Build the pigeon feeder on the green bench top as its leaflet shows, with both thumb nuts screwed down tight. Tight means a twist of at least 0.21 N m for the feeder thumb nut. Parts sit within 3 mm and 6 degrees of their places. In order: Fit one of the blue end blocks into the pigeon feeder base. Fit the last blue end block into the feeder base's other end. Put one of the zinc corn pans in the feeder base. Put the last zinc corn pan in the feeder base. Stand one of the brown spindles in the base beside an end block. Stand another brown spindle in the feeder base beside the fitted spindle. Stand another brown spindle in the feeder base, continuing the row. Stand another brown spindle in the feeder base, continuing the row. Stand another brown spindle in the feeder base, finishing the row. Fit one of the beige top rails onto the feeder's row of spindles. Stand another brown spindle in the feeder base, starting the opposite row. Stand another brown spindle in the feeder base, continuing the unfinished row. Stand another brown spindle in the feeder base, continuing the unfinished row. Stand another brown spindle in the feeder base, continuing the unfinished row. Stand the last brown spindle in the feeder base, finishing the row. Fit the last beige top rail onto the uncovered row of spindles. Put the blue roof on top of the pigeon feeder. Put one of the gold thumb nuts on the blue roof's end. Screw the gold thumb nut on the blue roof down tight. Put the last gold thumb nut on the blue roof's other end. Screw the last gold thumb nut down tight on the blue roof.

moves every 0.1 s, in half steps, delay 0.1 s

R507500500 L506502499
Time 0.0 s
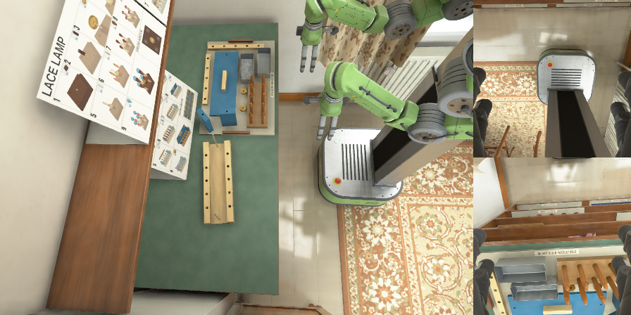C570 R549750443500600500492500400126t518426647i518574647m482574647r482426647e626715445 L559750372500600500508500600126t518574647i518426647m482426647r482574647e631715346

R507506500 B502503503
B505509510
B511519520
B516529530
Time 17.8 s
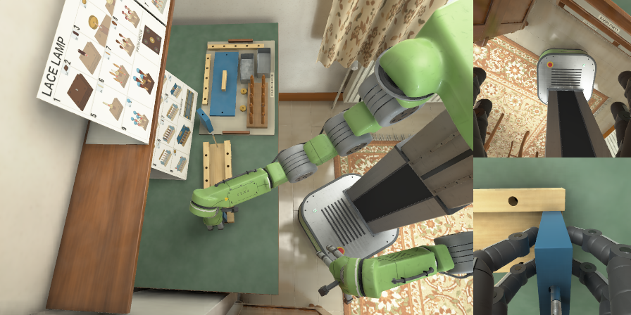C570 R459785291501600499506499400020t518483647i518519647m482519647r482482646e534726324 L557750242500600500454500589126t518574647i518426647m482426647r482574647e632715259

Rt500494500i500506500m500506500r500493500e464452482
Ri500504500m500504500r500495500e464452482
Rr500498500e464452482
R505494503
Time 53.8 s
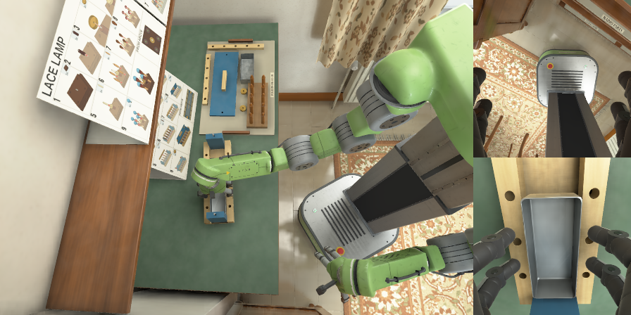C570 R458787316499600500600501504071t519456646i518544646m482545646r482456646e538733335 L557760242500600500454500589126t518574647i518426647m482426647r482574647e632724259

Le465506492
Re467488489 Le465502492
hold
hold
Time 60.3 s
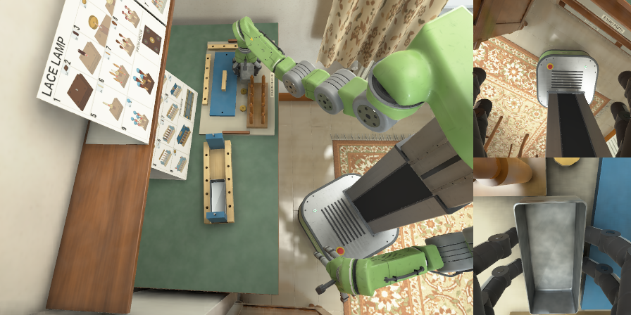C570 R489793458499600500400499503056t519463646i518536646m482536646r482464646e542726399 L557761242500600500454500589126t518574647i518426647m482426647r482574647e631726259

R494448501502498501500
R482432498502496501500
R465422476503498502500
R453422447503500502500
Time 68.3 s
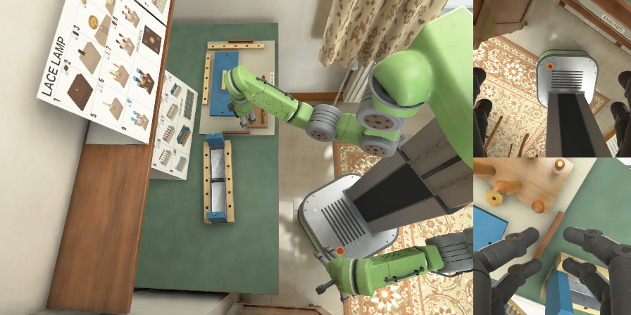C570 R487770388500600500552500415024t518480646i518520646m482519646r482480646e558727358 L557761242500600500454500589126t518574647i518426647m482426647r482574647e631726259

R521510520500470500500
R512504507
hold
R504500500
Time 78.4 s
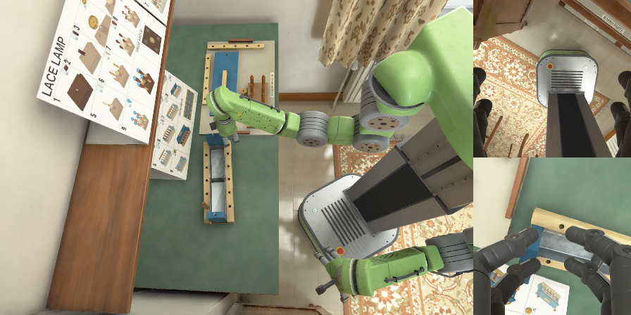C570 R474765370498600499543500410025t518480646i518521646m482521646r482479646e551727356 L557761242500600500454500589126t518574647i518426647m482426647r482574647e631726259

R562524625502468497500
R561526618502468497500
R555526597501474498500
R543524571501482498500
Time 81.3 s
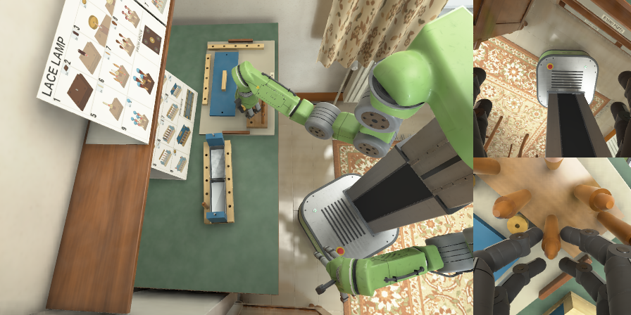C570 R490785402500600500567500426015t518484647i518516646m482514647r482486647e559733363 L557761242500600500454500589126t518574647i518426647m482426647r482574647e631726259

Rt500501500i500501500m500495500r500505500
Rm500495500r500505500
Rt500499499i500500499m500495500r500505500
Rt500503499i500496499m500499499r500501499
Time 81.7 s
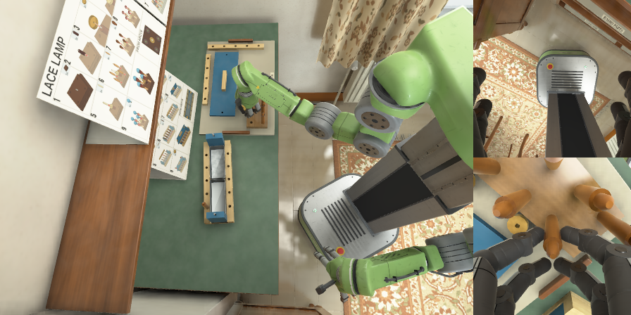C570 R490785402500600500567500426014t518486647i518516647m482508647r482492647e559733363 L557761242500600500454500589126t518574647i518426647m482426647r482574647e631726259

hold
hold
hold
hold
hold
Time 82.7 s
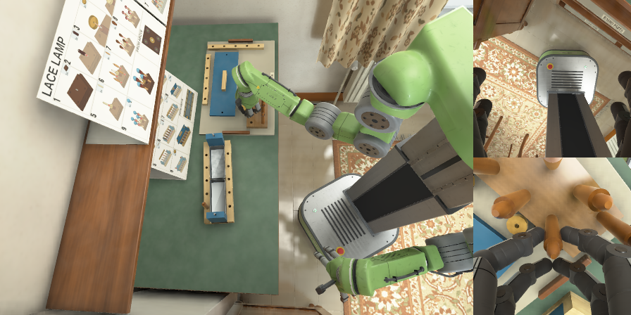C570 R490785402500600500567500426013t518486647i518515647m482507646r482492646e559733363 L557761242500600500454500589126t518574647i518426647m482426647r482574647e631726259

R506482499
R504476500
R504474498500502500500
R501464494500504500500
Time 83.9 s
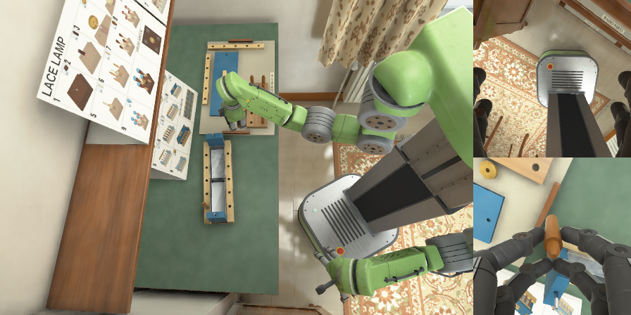C570 R475765376495600501538503407013t518486647i518515647m482507646r482492646e553727356 L557761242500600500454500589126t518574647i518426647m482426647r482574647e631726259

R431498383494548506500
R430502384494548506500
R430506384495550504500
R432512385494552501500
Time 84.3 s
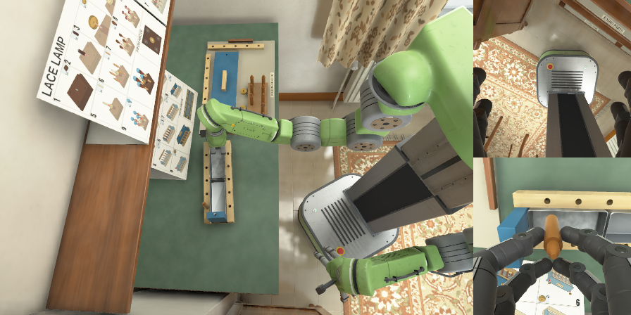C570 R460765352492600501504501400013t518486647i518515647m482507646r482492646e541729349 L557761242500600500454500589126t518574647i518426647m482426647r482574647e631726259

R437520386496550500500
R451530392495548497500
R467540405497542493500
R486538431498532492500
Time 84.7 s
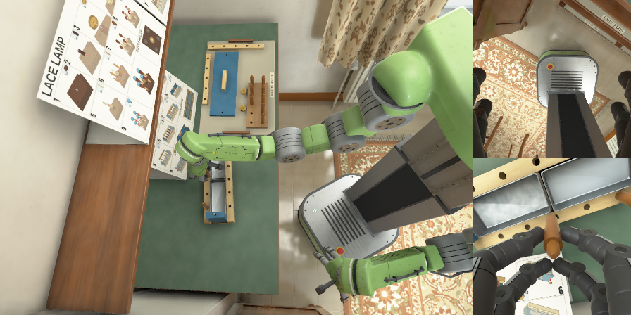C570 R446769328495600501469499405013t518486647i518515647m482507646r482492646e528727339 L556761242500600500454500589126t518574647i518426647m482426647r482574647e632726259

R498528457499520494500
R506516483499510497500
hold
R510498504
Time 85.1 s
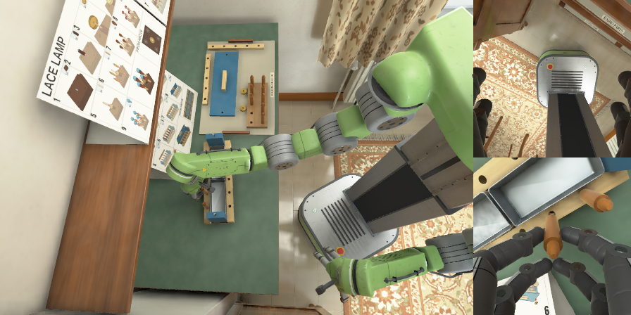C570 R443776317500600501453501412013t518486647i518515647m482507646r482492646e522725334 L557761242500600500454500589126t518574647i518426647m482426647r482574647e632726259

hold
hold
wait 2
R507500504
hold
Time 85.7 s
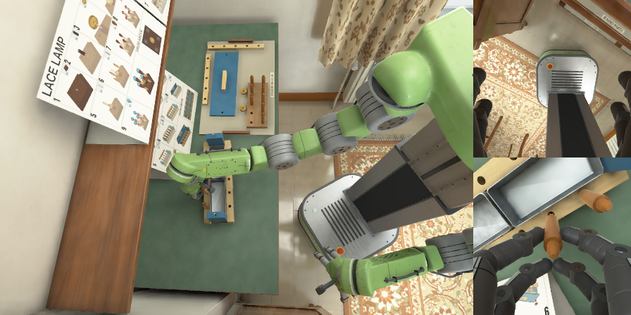C570 R443776317500600501453500412013t518486647i518515647m482507646r482492646e522725334 L557761242500600500454500589126t518574647i518426647m482426647r482574647e632726259

hold
hold
R511504505497500501500
R513510506496500502500
R513516506
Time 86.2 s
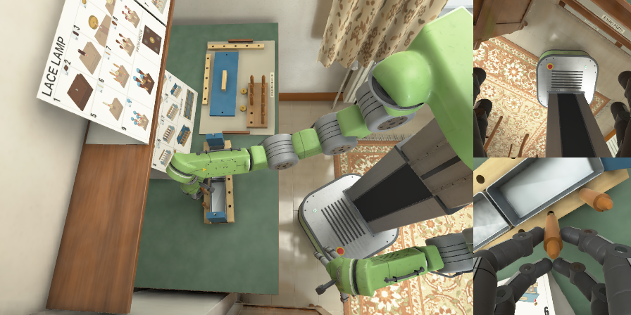C570 R443776317500600500453500412013t518486647i518515647m482507646r482492646e522725334 L557761242500600500454500589126t518574647i518426647m482426647r482574647e632726259

R510518504
R508522502
R508522502
R508512502
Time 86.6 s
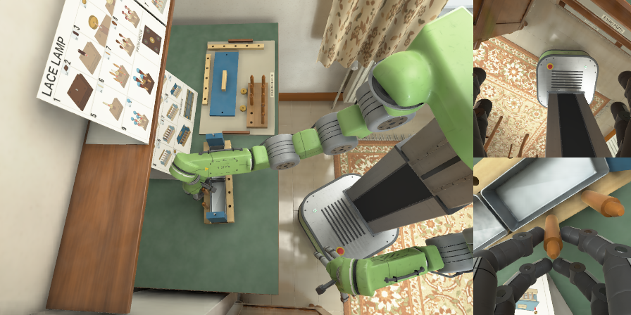C570 R443780318499600499453499412013t518486647i518515647m482507646r482492646e523727335 L557761242500600500454500589126t518574647i518426647m482426647r482574647e632726259

hold
hold
hold
hold
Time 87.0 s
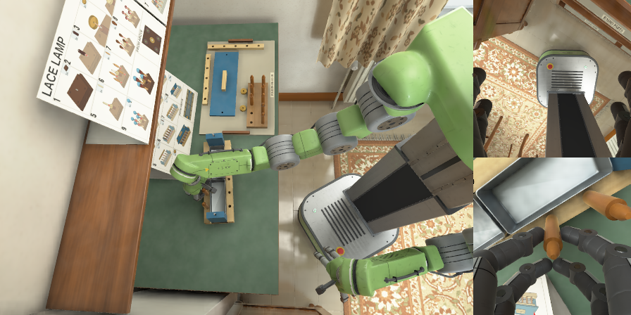C570 R443782318499600499453498412013t518486647i518515647m482507646r482492646e524728335 L557761242500600500454500589126t518574647i518426647m482426647r482574647e632726259

Rt500501500i500498500
Rt500501500i500499500
R510500504t500499500i500501500m500501500r500499500
Rt500498500i500502500m500502500r500498500
Rt500497500i500503500m500503500r500497500
Rt500497500i500503500m500504500r500496500
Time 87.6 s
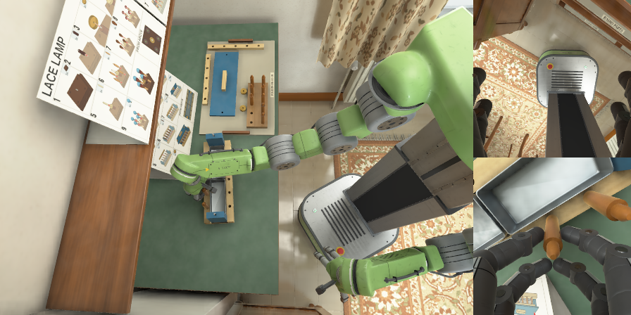C570 R443782318499600499453498412016t518485647i518517647m482509646r482491646e524728335 L557761242500600500454500589126t518574647i518426647m482426647r482574647e632726259

Rt500495499i500505499m500510500r500490500
Ri500503500m500509501r500491501
Rt500498500i500501500m500507501r500493501
Ri500499500
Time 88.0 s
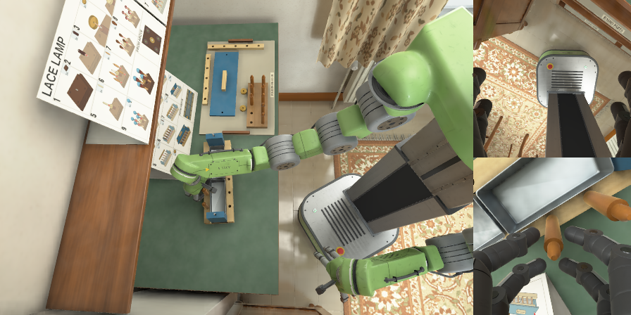C570 R443782318499600499453498412025t518480646i518521647m482517646r482483646e524728335 L557761242500600500454500589126t518574647i518426647m482426647r482574647e632726259

R508486502m500502500r500498500
R508468502
R510450504
R511440505
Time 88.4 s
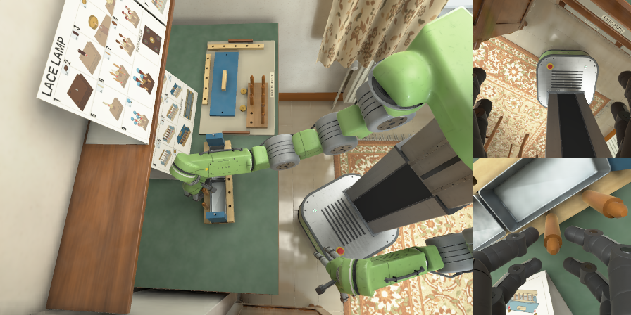C570 R443780318499600499453498412024t518480647i518520647m482520647r482480647e524727335 L557761242500600500454500589126t518574647i518426647m482426647r482574647e632726259

R520436517501494503500t500499500i500501500m500501500r500499500
R532434536501486506500
R549446565501476506500
R561460592503466502500
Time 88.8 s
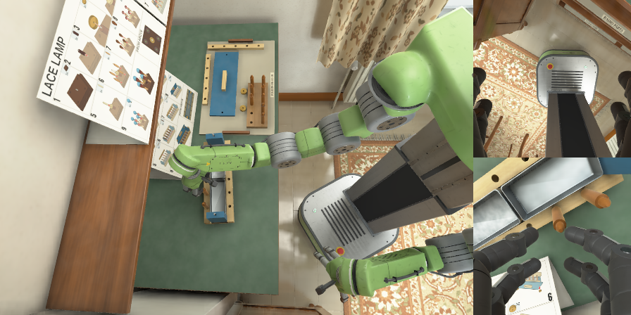C570 R445767321496600499457497410025t518479647i518521647m482520647r482480647e526725336 L556761242500600500454500589126t518574647i518426647m482426647r482574647e632726259

R569478613503458499500
R570490623504454498500
R568502626505454496500
R566508625505454496500
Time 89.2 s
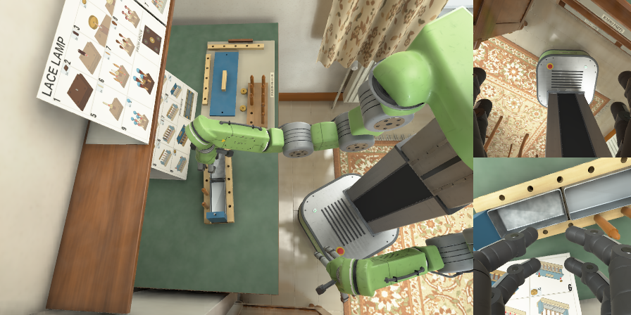C570 R457761341494600499483498401026t518479647i518521647m482521647r482479647e537727345 L557761242500600500454500589126t518574647i518426647m482426647r482574647e632726259

R563512626505454496500
R561514627505454496500
R561516627503454495500
R560518628503454495500
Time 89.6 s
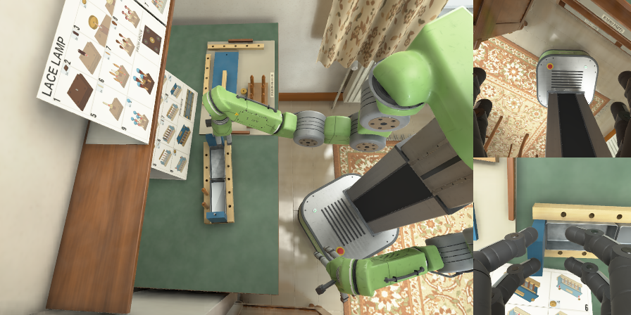C570 R469762366496600500515500401026t518479647i518521647m482521647r482479647e547726354 L557761242500600500454500589126t518574647i518426647m482426647r482574647e631726259

R560520628502454497500
R558522627504454498500
R557524622504456498500
R556526612502460497500
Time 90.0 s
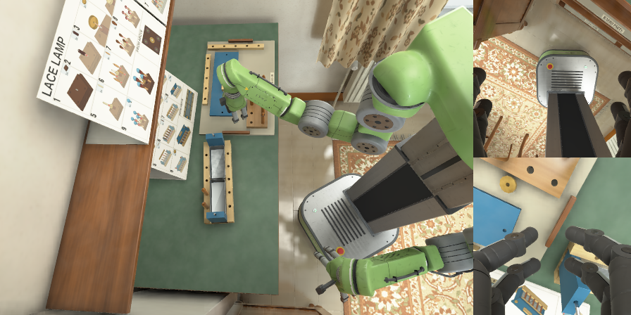C570 R480766392498600499546500411026t518479647i518521647m482521647r482479647e552725362 L557761242500600500454500589126t518574647i518426647m482426647r482574647e631726259

R549526591501468498500
R539522566501476498500
R525514539503486499500
R514506516
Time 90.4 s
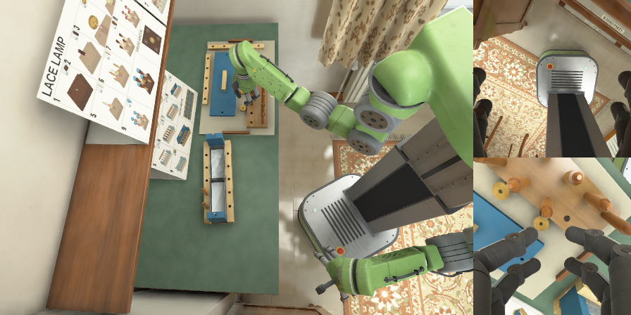C570 R490771412500600499567499425026t518479647i518521647m482521647r482479647e554725370 L557761242500600500454500589126t518574647i518426647m482426647r482574647e631726259

hold
R506500499500500500500
hold
hold
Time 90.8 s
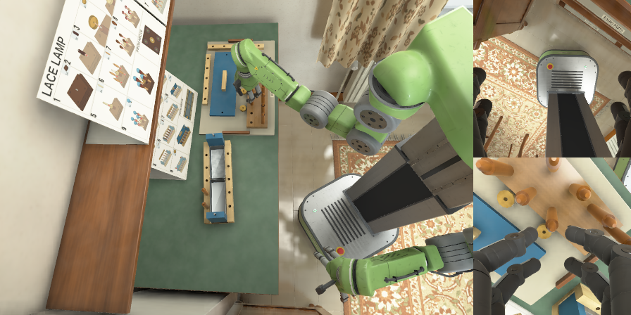C570 R490772413500600500568500426026t518479647i518521647m482521647r482479647e555725370 L557761242500600500454500589126t518574647i518426647m482426647r482574647e631726259

R503518499e483494497
R504538498e484504495
R504552498e484516495
R504554498
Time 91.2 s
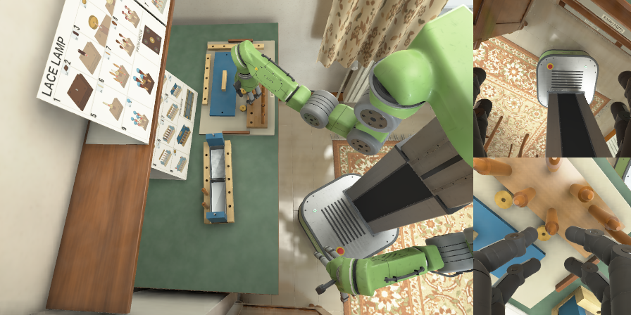C570 R490775413500600499567500426026t518479647i518521647m482521647r482479647e555725369 L557761242500600500454500589126t518574647i518426647m482426647r482574647e631726259

R504544498
R504532498
R506516499
hold
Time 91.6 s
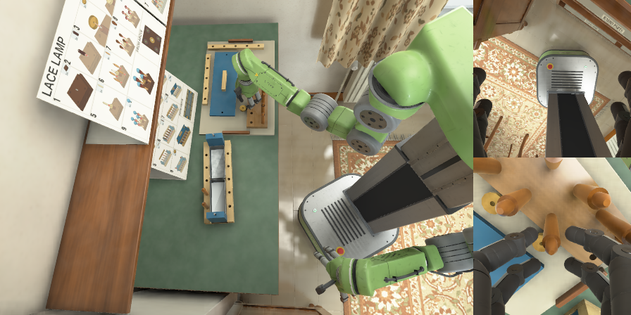C570 R490785413500600499567499426026t518479647i518521647m482521647r482479647e556730369 L557761242500600500454500589126t518574647i518426647m482426647r482574647e631726259

R504500500
Rt500504500i500497500m500497500r500503500
Rt500506500i500494500m500495500r500505500
Rt500506500r500505500
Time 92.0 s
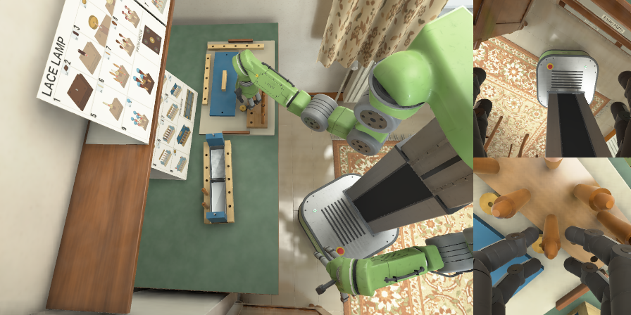C570 R490785413500600500567500426023t518481647i518520647m482519647r482480647e556730369 L557761242500600500454500589126t518574647i518426647m482426647r482574647e631726259

Rt500506500i500494500m500495500r500505500
Rt500506500i500494500m500495500r500505500
Rt500501500i500499500m500495500r500505500
Rt500500499m500495500r500505500
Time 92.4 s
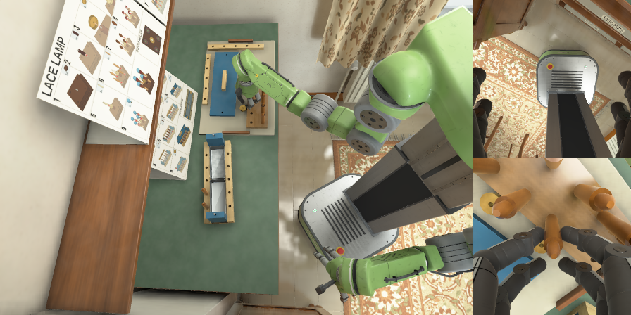C570 R490785413500600500568500426013t518486648i518515648m482513647r482487647e556730369 L557761242500600500454500589126t518574647i518426647m482426647r482574647e631726259

Rm500495500r500505500
Ri500499499m500495500r500505500
Rm500495500r500505500
Rt500502499i500496499m500499499r500502499
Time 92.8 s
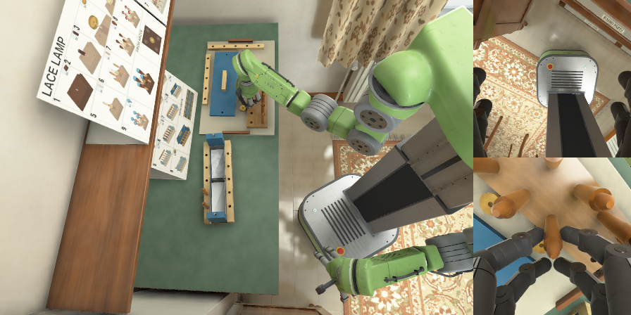C570 R490785413500600500568500426014t518485647i518516647m482508647r482492647e556730369 L557761242500600500454500589126t518574647i518426647m482426647r482574647e631726259

hold
Rm500499499
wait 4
R506500499
hold
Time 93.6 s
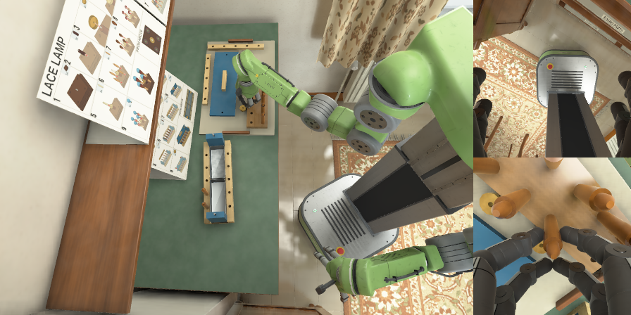C570 R490785413500600500568500426013t518486647i518515647m482507646r482493646e556730369 L557761242500600500454500589126t518574647i518426647m482426647r482574647e631726259

hold
hold
R506490499
R506480499
R504476500
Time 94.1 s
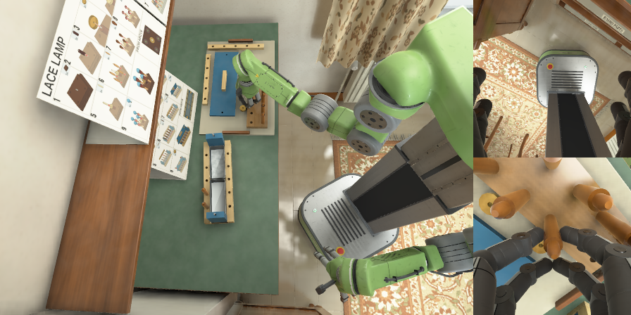C570 R491785413500600500568500426013t518486647i518515647m482507646r482493646e556729369 L557761242500600500454500589126t518574647i518426647m482426647r482574647e631726259

R503474499
R501464494500502500500
R497450482500508500500
R486442454500518500500
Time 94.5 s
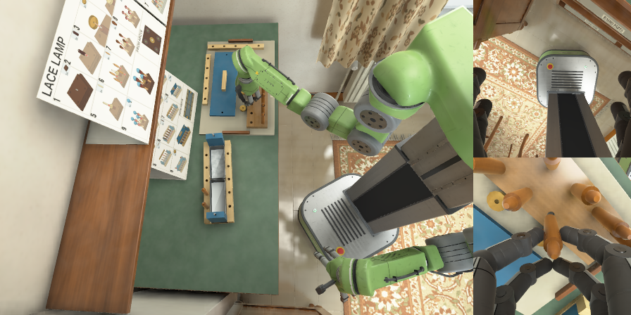C570 R490777412500600500567500425013t518486647i518515647m482507646r482493646e555726368 L557761242500600500454500589126t518574647i518426647m482426647r482574647e631726259

R473440422499530502500
R462450394499540502500
R457462379496546502500
R451476374496548502500
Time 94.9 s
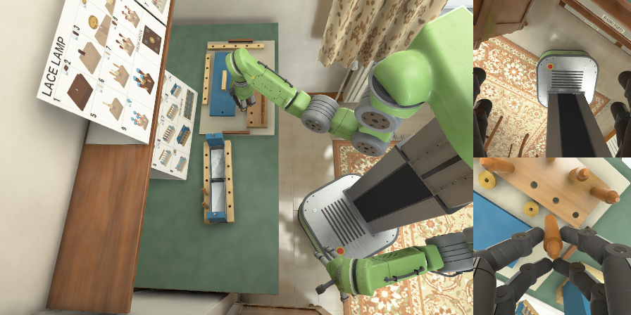C570 R484767399498600500552501414013t518486647i518515647m482507646r482493646e555724364 L557761242500600500454500589126t518574647i518426647m482426647r482574647e631726259

R448484374496550502500
R445490377496550502500
R441494379495550504500
R430500384495550504500
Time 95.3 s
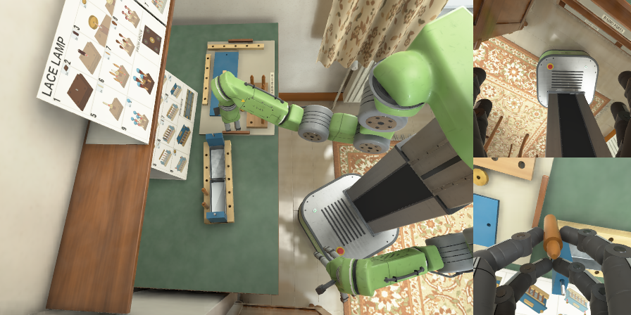C570 R473763373497600500519501402013t518486647i518515647m482507646r482493646e550725356 L557761242500600500454500589126t518574647i518426647m482426647r482574647e631726259

R421508392495550504500
R415516398495550504500e403496459
R417524402496548502500
R430536408498546499500
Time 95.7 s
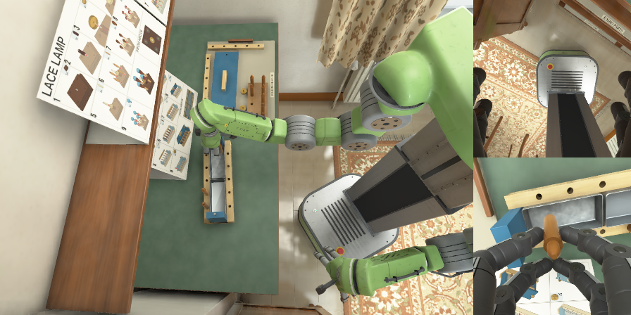C570 R454766348495600499480498402013t518486647i518515647m482507646r482493646e533726347 L556761242500600500454500589126t518574647i518426647m482426647r482574647e631726259

R445542417499542497500
R471542437499530494500
R492532460499520494500
R505518484
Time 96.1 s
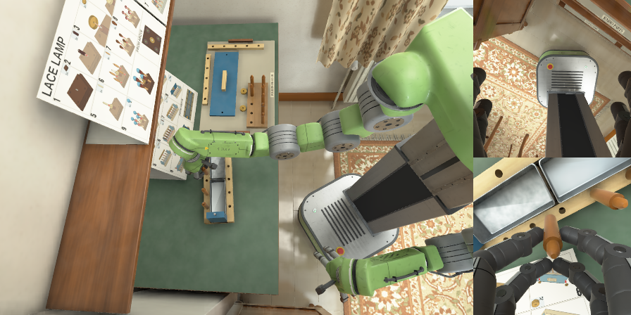C570 R443773334499600500457500410013t518486646i518515647m482507646r482493646e524725342 L556761242500600500454500589126t518574647i518426647m482426647r482574647e632726259

R508506498
hold
hold
R505506503497500501500
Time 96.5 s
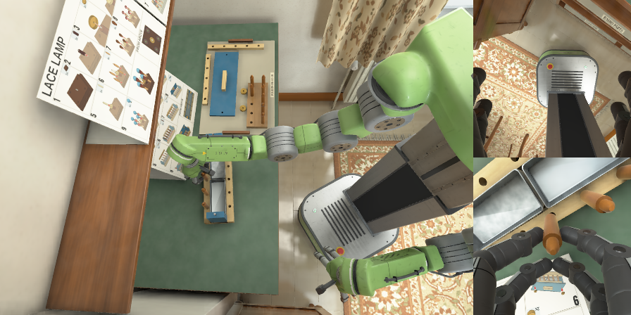C570 R443776332500600500453500412013t518486646i518514647m482507646r482493646e523725341 L557761242500600500454500589126t518574647i518426647m482426647r482574647e632726259

R503512502
R505516503497500501500
R508518502
R508522502
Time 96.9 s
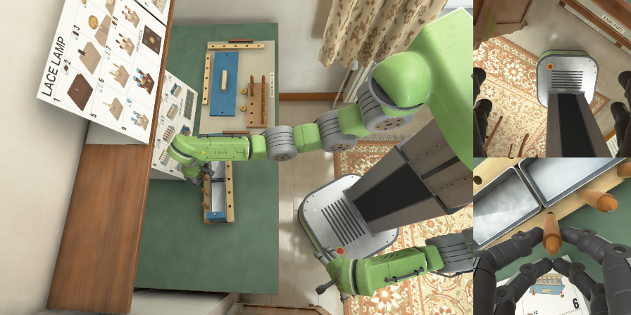C570 R442778332500600498453498412013t518486646i518514647m482507646r482493646e523725341 L557761242500600500454500589126t518574647i518426647m482426647r482574647e632726259

R509522501
R509514501
hold
hold
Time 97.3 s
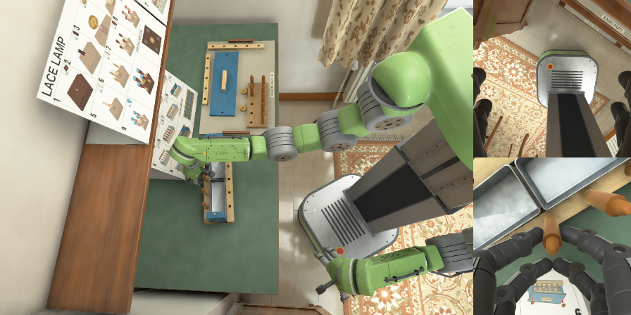C570 R442782332500600498453498412013t518486646i518514647m482507646r482493646e523727341 L557761242500600500454500589126t518574647i518426647m482426647r482574647e632726259

hold
Ri500498499
Rt500501500i500499500m500499500
Rt500499500i500501500m500501500r500499500
Rt500498500i500502500m500502500r500498500
Rt500498500i500502500m500503500r500497500
Rt500497500i500503500m500503500r500497500
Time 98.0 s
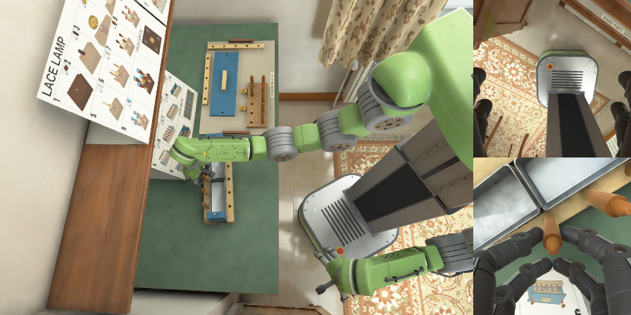C570 R442782332500600497453498412015t518484647i518516647m482508646r482491646e523727341 L557761242500600500454500589126t518574647i518426647m482426647r482574647e632726259

Rt500494500i500505500m500511500r500490500
Rt500496500r500490500
Rt500499500i500502499
hold
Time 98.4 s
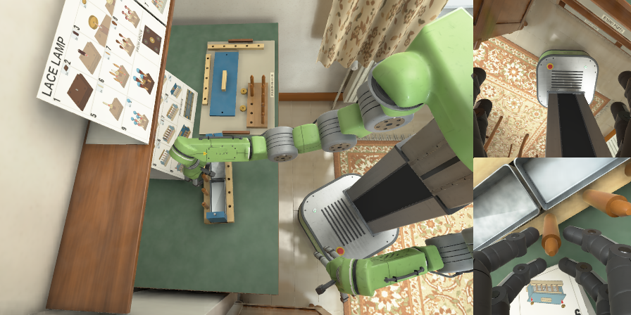C570 R442782332500600497453498412024t518479647i518520647m482516646r482484646e523727341 L557761242500600500454500589126t518574647i518426647m482426647r482574647e632726259

R508494502
R508478502
R511460502
R512446503
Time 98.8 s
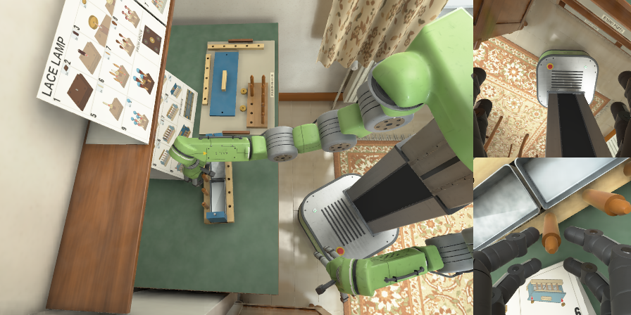C570 R442779332500600497453497412023t518480647i518520646m482520646r482480646e523726341 L557761242500600500454500589126t518574647i518426647m482426647r482574647e632726259

R515438507502498501500t500499500i500501500m500501500r500499500
R525432527502490504500
R540434550501480506500
R554446580501470506500t500499500
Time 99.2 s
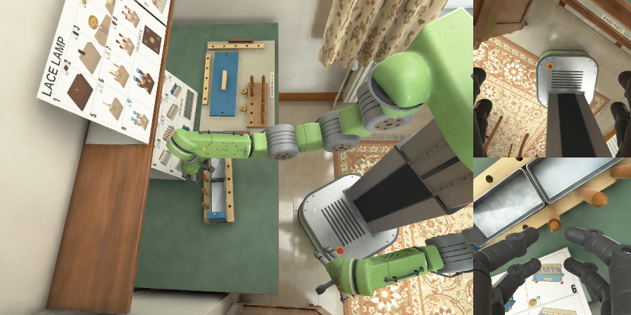C570 R444767335497600498457497410025t518480647i518521646m482520646r482479646e526724343 L556761242500600500454500589126t518574647i518426647m482426647r482574647e632726259

R563460604504462505500
R568478619504456500500
R567490624506454499500
R565500623504454498500
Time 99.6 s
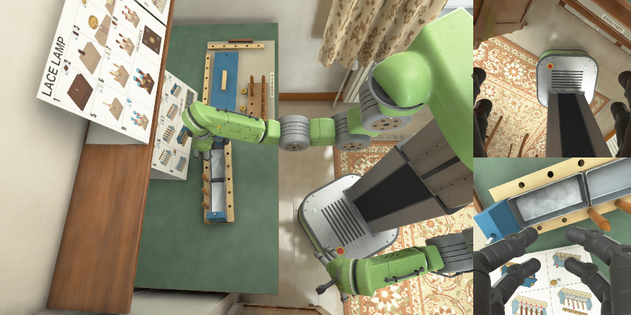C570 R454759352493600499479497402026t518479647i518521646m482521646r482479646e534723350 L557761242500600500454500589126t518574647i518426647m482426647r482574647e632726259

R564508621505454496500
R565516623505454496500
R564520624505454496500
R564522624505454496500
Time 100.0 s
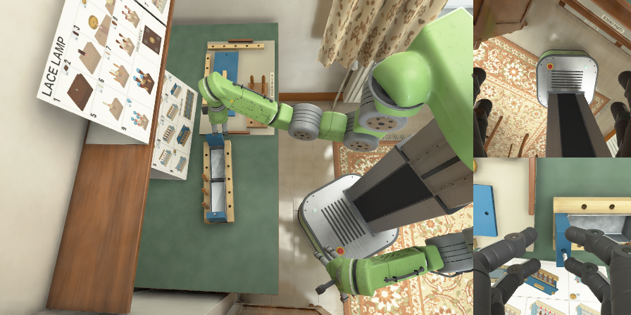C570 R466760377495600499511500401026t518479647i518521646m482521646r482479646e543723359 L557761242500600500454500589126t518574647i518426647m482426647r482574647e631726259

R564524621505456496500
R565526620504456498500
R564528617502456497500
R562528609502458497500
